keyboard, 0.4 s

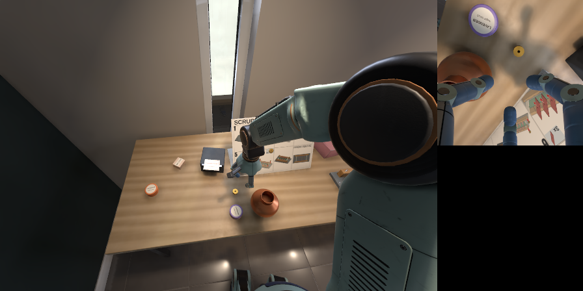R 112 600 331, 1 100 0, -14 1 99, 48, tips 0 -32 146, 28 16 146, -28 16 147. Base. Head 8 50. Camera 746, 0 76 64, 100 0 0

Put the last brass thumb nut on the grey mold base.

> a26 f74 w3 q31 x1
